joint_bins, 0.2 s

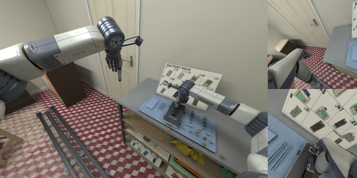R joints 55 68 -58 94 55 -83 74, 544 -466 40, -15 18 -97, 62 -75 -23, 13, tips 17 27 107, 18 65 106, 6 43 74, -10 40 66, -22 39 60. L joints 111 11 -83 82 -106 91 -110, 588 -39 341, 0 0 -100, -100 0 0, 96, tips 15 12 123, 21 -106 124, 4 -106 125, -13 -107 122, -28 -104 102. Torso joints 682. Base. Camera 134 -19 560, 79 -18 -58, -23 -97 0

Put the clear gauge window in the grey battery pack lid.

128 128 128 128 128 127 128 38 128 128 128 128 129 129 128 128 128 128 128 128 128 128 128 128 128 128 128 128 128 128 255 128 128 128 128 128 128 128 128 128 128 128 128 128 128 128 128 128 128 128
